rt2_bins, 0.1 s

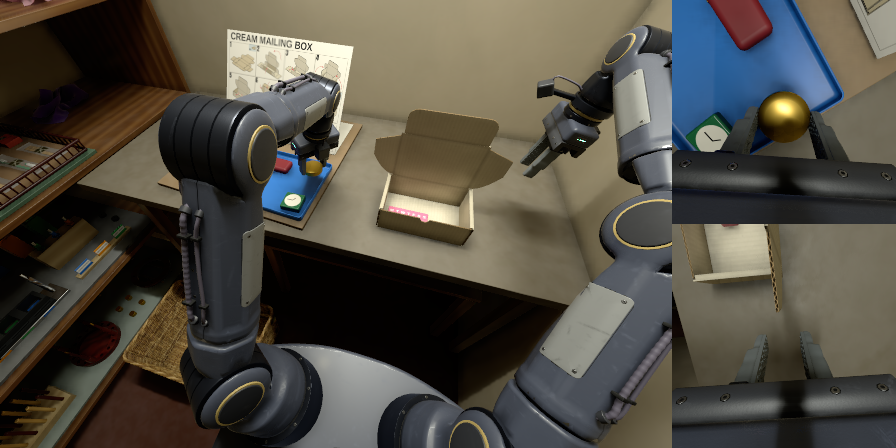R 605 -268 168, -1 19 -98, 100 -1 -1, 34. L 573 238 78, 16 19 -97, 74 -67 0, 54. Base. Head 16 52. Camera 46 20 545, 59 17 -79, 28 -96 0

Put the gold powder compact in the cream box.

0 128 128 128 128 128 128 176 122 109 134 128 128 95 139 128 128 128 128 128
